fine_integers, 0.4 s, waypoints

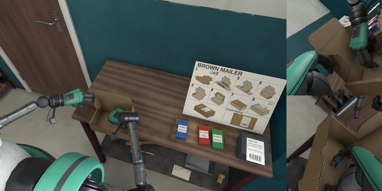R 448 -82 798, 17 -3 -98, 28 96 1, 42, tips 15 18 124, 23 74 125, 7 76 126, -10 40 66, -22 39 60. L 466 69 896, 45 -38 -81, -41 72 -57, 40, tips 15 -18 124, 23 -73 125, 6 -74 125, -10 -40 66, -21 -39 59. Base. Camera -8 -388 1737, 58 21 -79, 33 -95 -1
44773,-8173,79829,4181,29367,-147,4211,1476,1786,12442,2342,7371,12470,651,7621,12582,-988,4031,6586,-2152,3891,5963,46641,6915,89638,-7724,25888,-7426,4037,1537,-1805,12434,2299,-7254,12513,597,-7429,12528,-969,-4024,6577,-2123,-3911,5916,0,0,0

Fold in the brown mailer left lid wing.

44654,-8490,78502,4170,29437,-298,4532,1507,1719,12444,2487,8018,12670,654,7677,12585,-995,4048,6542,-2136,3892,5914,47886,2807,89894,-9848,23667,-6210,4455,1522,-1828,12433,2421,-7711,12513,652,-7619,12559,-971,-4031,6574,-2099,-3921,5918,4,-10,-1
